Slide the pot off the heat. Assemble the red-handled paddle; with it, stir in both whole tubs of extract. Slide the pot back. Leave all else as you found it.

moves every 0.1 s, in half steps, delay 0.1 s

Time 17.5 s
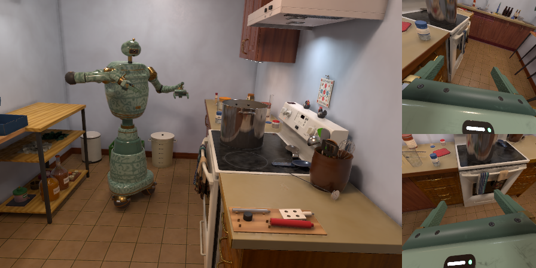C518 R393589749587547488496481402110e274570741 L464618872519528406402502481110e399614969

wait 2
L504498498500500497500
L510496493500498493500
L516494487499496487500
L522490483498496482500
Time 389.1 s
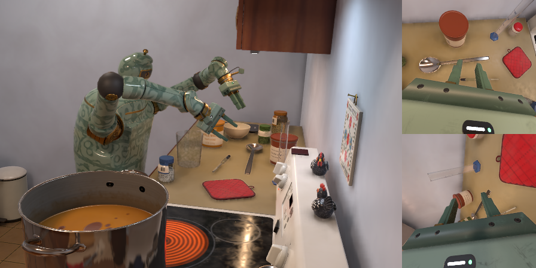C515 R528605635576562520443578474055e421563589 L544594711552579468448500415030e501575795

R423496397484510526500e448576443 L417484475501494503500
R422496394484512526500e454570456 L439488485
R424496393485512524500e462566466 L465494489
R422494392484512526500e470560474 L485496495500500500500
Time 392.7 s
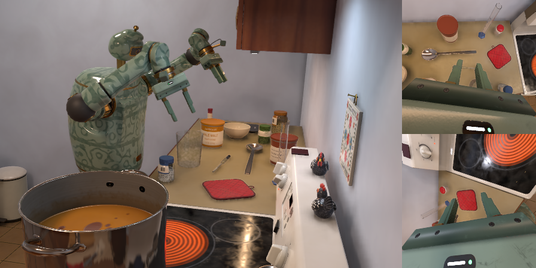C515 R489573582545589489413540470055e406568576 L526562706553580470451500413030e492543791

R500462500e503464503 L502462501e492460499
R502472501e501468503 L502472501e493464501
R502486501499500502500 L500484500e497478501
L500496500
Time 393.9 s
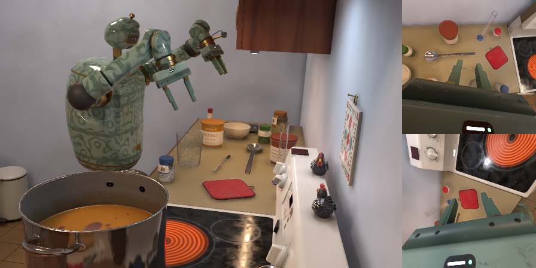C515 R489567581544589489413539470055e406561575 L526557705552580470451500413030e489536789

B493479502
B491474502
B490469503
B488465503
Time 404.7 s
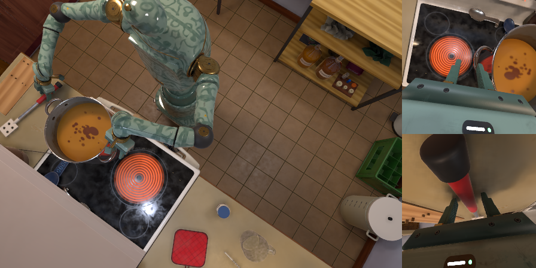C581 R282833353459582460569500428055e333765438 L411761268464582455422500562036e502726282

R500502500500500500460
R500502498500500500462
R500502498
hold
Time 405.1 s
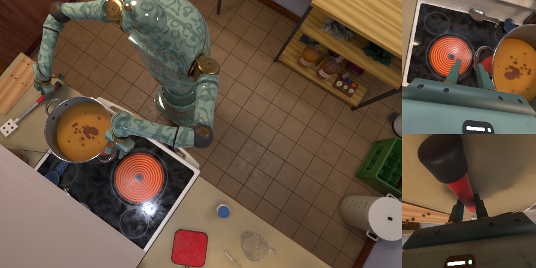C581 R282833353459582460569500428025e333766438 L411761268464582455422500562036e502726282

hold
hold
hold
hold
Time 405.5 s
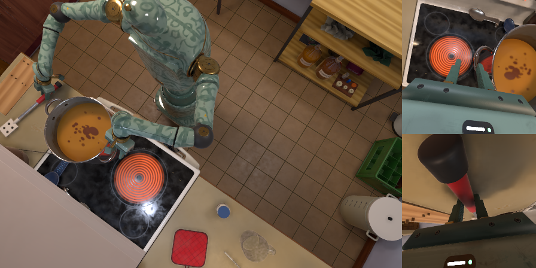C581 R282833353459582460569500428025e333766438 L411761268464582455422500562036e502726282

hold
R502486500
R504466502500498502500
R506430506500496504500
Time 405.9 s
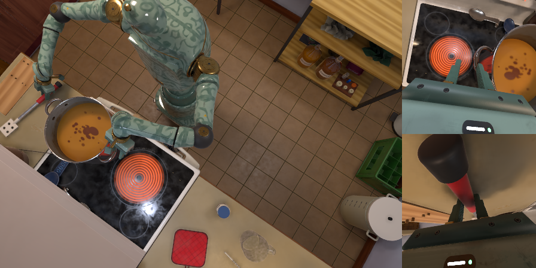C581 R283831353459582461569500428025e333764439 L411761268464582455422500562036e502726282

R512402512502494504500
R514386514504488506500
R514382512504482510500
R516380512506476514500
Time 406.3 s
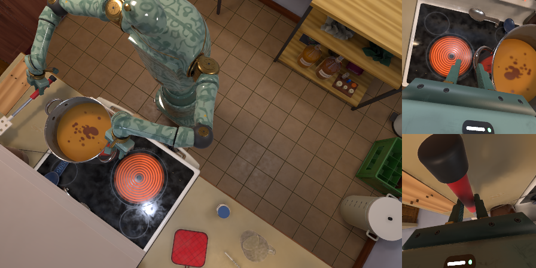C581 R285810356459582460575505434025e334757446 L411761268464582455422500562036e502726282

R516382514510472518500
R516380516512466522500
R516382514512462522500e506470522
R516380514514458524500e504468514
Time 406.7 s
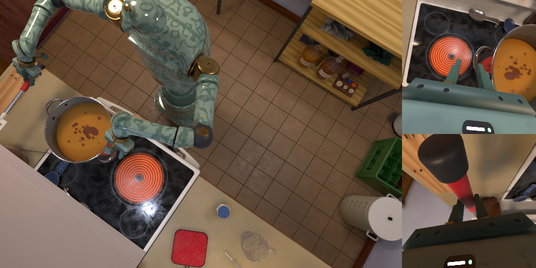C581 R288785359459580457587520454025e335750451 L411761268464582455422500562036e502726282

R518382514514458526500
R520384512514458526500
R524386510514456528500
R528394504514456528500
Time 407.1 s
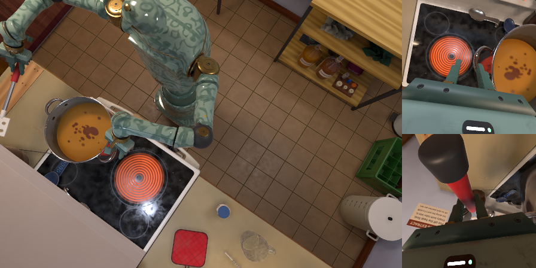C581 R292760362459578453591540488025e335745451 L411761268464582455422500562036e502726282

R534400498514456528500
R540410490514456530500
R546418484514456530500
R552426478516456530500
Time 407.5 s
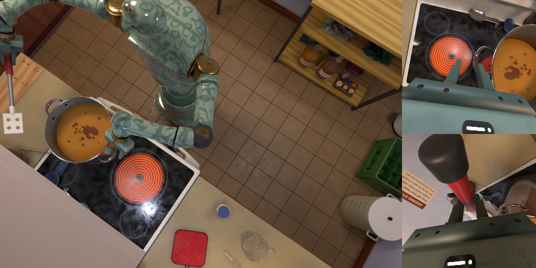C581 R302737361460575447575560528025e334740447 L411761268464582455422500562036e502726282

R558436472516454532500
R560446464514454532500
R558454458514456532500
R552464450514456534500e498480460
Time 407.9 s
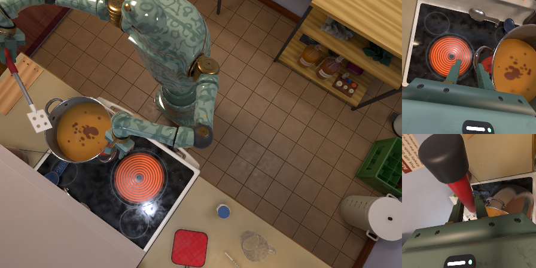C581 R314725353461572443543569558025e333735438 L411761268464582455422500562036e502726282

R550474442514456534500e500480460
R544486434512456534500e498492452
R540496428512456534500
R536506420514458534500
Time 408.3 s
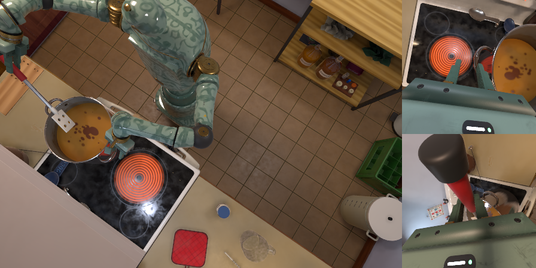C581 R323722341462569438505568573025e333732427 L411761268464582455422500562036e502726282

R534512416514458536500
R534516416512458534500
R536518420512458534500
R538522428510462532500
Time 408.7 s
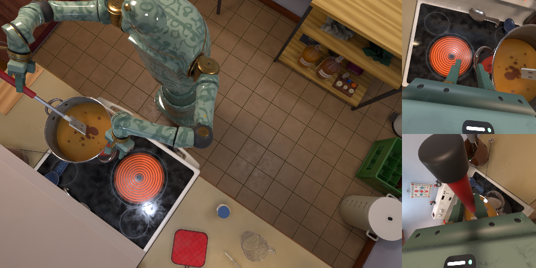C581 R331726322464566434464555575025e334734412 L411761268464582455422500562036e502726282

R542526436510466530500
R544526446508468528500
R546530452508470528500
R548532458508472524500
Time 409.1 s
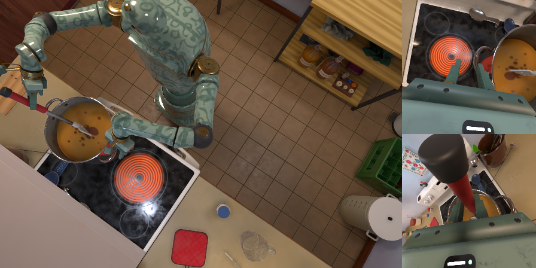C581 R340732308467563430434537565025e337738401 L411761268464582455422500562036e502726282

R550534462508474524500
R552534466506476524500
R554536472506478522500
R554536474506478520500
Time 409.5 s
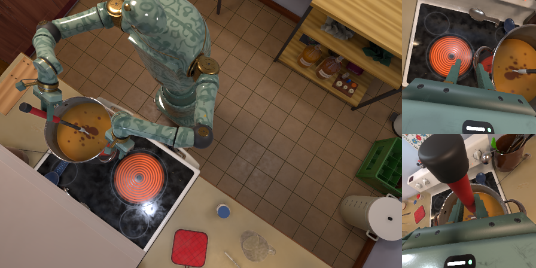C581 R351740300468561427417519552025e339743395 L411761268464582455422500562036e502726282

R552536474506478520500
R544534476506480518500
R534534482506486514500
R524530490502490508500
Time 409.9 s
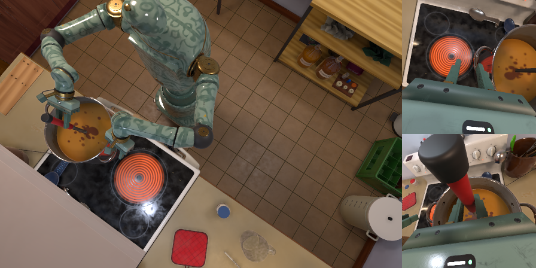C581 R362748294471560425408504539025e341746389 L411761268464582455422500562036e502726282

R512526496500494504500
R506526500500498502500 L500498502
R502524502
R500524502
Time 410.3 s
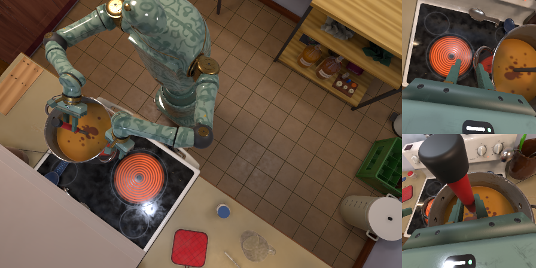C581 R365755293472559425407500536025e341750389 L411761268464582455422500562036e502726282

R502522502
R500516502
R500510502502500500500
hold
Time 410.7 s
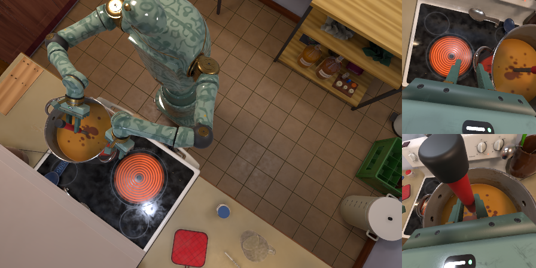C581 R365758294471559424407501536025e341752390 L411761268464582455422500562036e502726282

R500510498
hold
hold
R516504526
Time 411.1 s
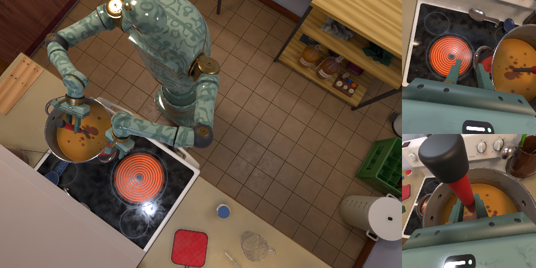C581 R365758293471559424407500536025e341752390 L411761268464582455422500562036e502726282

R536498546
R562498516
R572498468
R548498424
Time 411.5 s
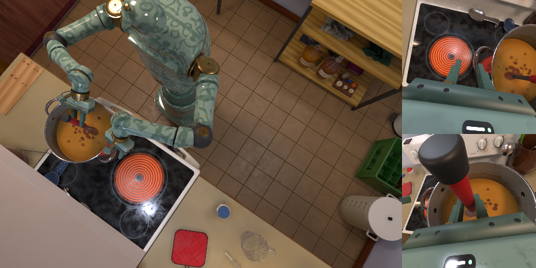C581 R374758297471560425407500536025e344749385 L411761269464582455422500562036e502726282

R506498404
R462498414
R428498434
R406498468
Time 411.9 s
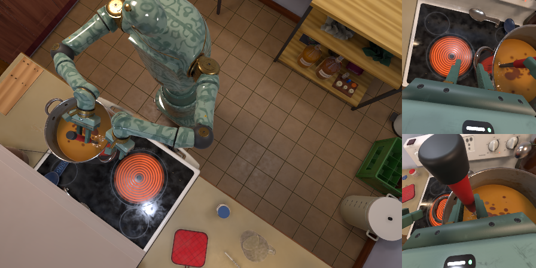C581 R373758278472560426407500536025e351750376 L411761268464582455422500562036e502726282

R400498502
R412498542
R434498576
R468498600
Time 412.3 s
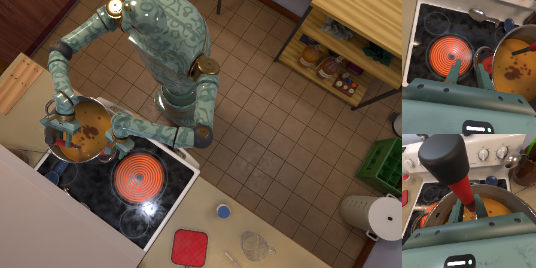C581 R353758281472559425407500536025e342752388 L411761268464582455422500562036e502726282

R502498608
R534498600
R560498582
R584498552
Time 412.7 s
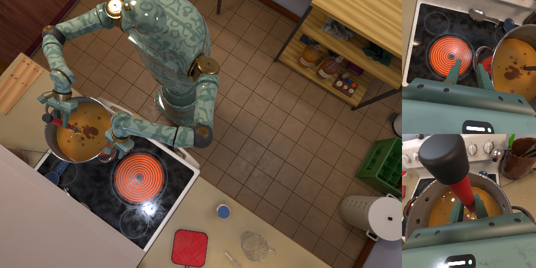C581 R357758305471559425407500536025e335752402 L411761268464582455422500562036e502726282

R598498520
R590498474
R570498434
R534498408
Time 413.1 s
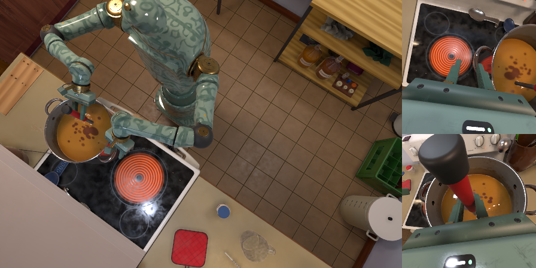C581 R374758303471560425407500536025e341747390 L411761268464582455422500562036e502726282

R498498400
R460498410
R432496430
R412498468
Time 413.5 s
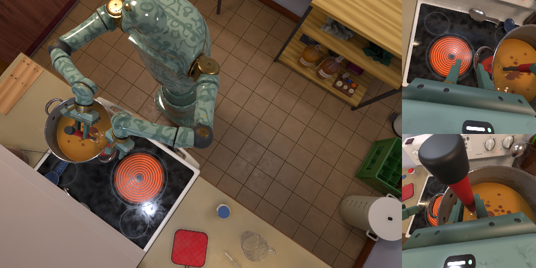C581 R371758283472560426407500536025e348749380 L411761268464582455422500562036e502726282

R404498508
R424498556
R456498588
R494498602
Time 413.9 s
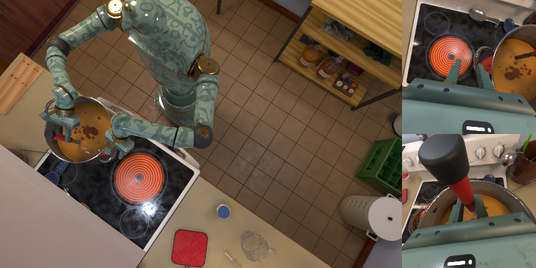C581 R353758287472559425407500536025e339752393 L411761268464582455422500562036e502726282

R528498598
R560498584
R584498560
R598498518500500500500
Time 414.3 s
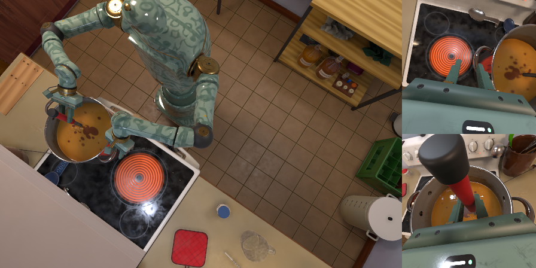C581 R361758307471559425407500536025e335749402 L411761268464582455422500562036e502726282

R596496474
R574498434
R544498408
R508498398
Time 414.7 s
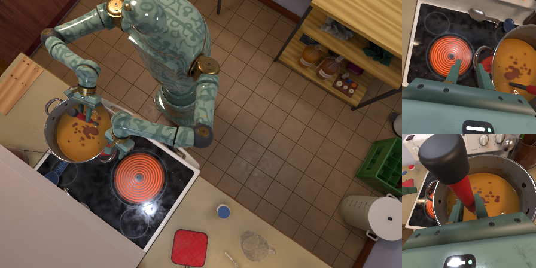C581 R379758299471560425407500536025e344746385 L411761268464582455422500562036e502726282

R478498400
R450498412
R428498430
R406498460
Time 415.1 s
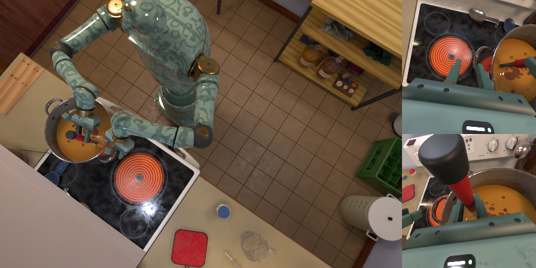C581 R370758276472560425407500536025e350748376 L411761268464582455422500562036e502726282

R396498492
R402498534
R422498570
R454498594
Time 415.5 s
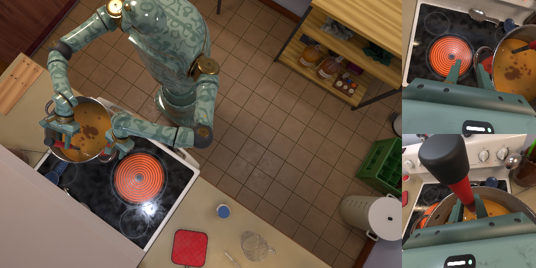C581 R352758279472559424406501535025e343751387 L411761268464582455422500562036e502726282

R484498604
R516498604
R534498596
R526498558
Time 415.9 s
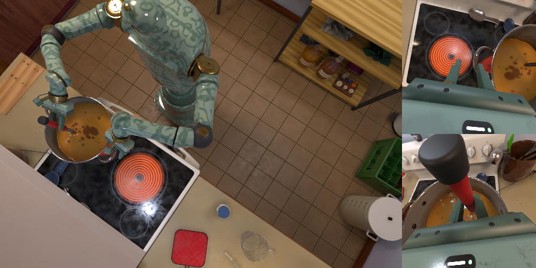C581 R350758301471559424407500536025e335751405 L411761268464582455422500562036e502726282

R510498520
hold
hold
hold
